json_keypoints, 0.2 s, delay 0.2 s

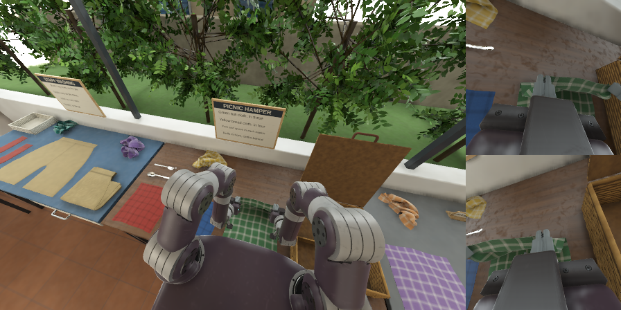R 425 -116 120, 80 15 -58, 7 -99 -15, 3. L 416 98 119, 78 -20 -59, -11 -97 20, 3. Base. Head 15 48. Camera 19 20 953, 64 17 -74, 26 -97 0
{"right": {"points": [329.1, -133.5, 190.5, 424.0, -104.7, 122.0, 425.7, -127.1, 118.7]}, "left": {"points": [322.1, 123.0, 189.3, 414.8, 87.3, 121.0, 417.3, 109.5, 116.5]}, "base": [0.0, 0.0, 0.000], "head": [0.262, 0.839]}

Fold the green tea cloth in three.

{"right": {"points": [282.8, -137.0, 154.0, 377.8, -104.3, 87.1, 380.0, -129.7, 82.8]}, "left": {"points": [277.3, 127.3, 151.5, 369.8, 86.3, 85.7, 372.9, 111.2, 79.7]}, "base": [-0.1, 0.0, 0.000]}
